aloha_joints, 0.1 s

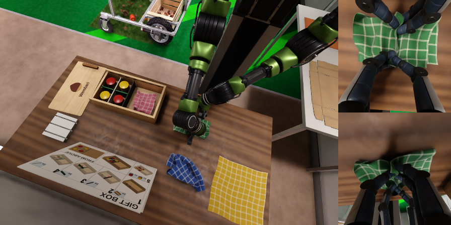R joints -6 20 44 40 -77 87, 475 -112 38, -24 -5 -97, 2 -100 4, 0, tips 0 -6 146, 12 8 146, -12 5 147. L joints -46 5 64 29 -34 111, 401 -112 36, 28 4 -96, 1 -100 -4, 0, tips 0 2 144, 12 -6 149, -12 -14 143. Torso joints 843. Base. Camera 776 -191 813, -41 -8 -91, -34 94 7
[-0.811, 0.081, 1.113, 0.501, -0.585, 1.945, 0.00, 0.000, 0.002, 0.144, 0.012, -0.006, 0.149, -0.012, -0.014, 0.143, -0.108, 0.342, 0.768, 0.695, -1.344, 1.511, 0.00, 0.000, -0.006, 0.146, 0.012, 0.008, 0.146, -0.012, 0.005, 0.147, 0.843, 0.000, 0.000, 0.000]

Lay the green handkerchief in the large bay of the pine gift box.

[-0.809, 0.063, 1.177, 0.482, -0.632, 1.979, 0.00, 0.000, -0.012, 0.137, 0.012, 0.014, 0.140, -0.012, -0.012, 0.143, -0.105, 0.309, 0.861, 0.694, -1.379, 1.546, 0.00, 0.000, 0.013, 0.135, 0.012, -0.006, 0.140, -0.012, -0.011, 0.140, 0.843, 0.000, 0.000, 0.000]
